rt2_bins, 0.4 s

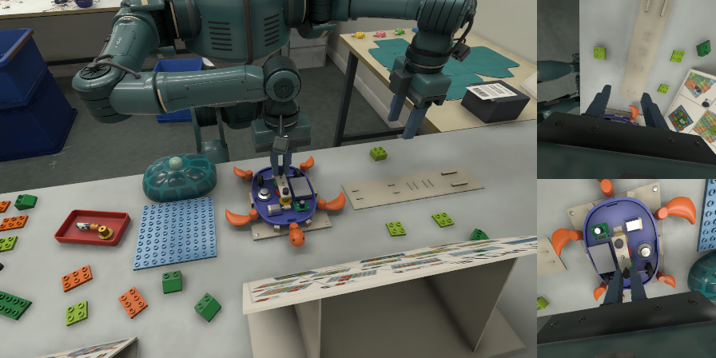R 428 -6 879, 0 1 -100, -9 -100 -1, 13. L 464 243 969, -1 0 -100, 100 -10 -1, 53. Base. Camera 874 -155 1316, -68 19 -71, 28 96 -2

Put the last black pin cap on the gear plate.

0 129 129 120 128 128 128 255 128 128 128 128 128 128 132 128 128 128
